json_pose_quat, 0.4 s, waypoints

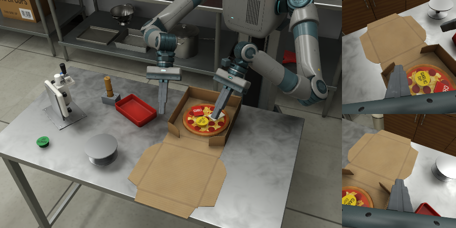R 839 58 121, 57 32 -76, 50 -87 0, 0. L 736 231 113, 64 -6 -76, -9 -100 1, 0. Base. Camera 1592 756 1030, -56 -49 -67, -62 78 -5
{"right": {"position": [0.839, 0.058, 0.121], "rotation": [0.089, -0.905, -0.242, -0.338], "gripper": 0.000}, "left": {"position": [0.736, 0.231, 0.113], "rotation": [0.018, 0.938, -0.040, 0.344], "gripper": 0.000}, "base": [0.000, 0.000, 0.000]}

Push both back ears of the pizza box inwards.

{"right": {"position": [0.842, 0.117, 0.105], "rotation": [0.081, -0.912, -0.224, -0.333], "gripper": 0.003}, "left": {"position": [0.802, 0.260, 0.106], "rotation": [-0.008, 0.939, 0.028, 0.344]}}
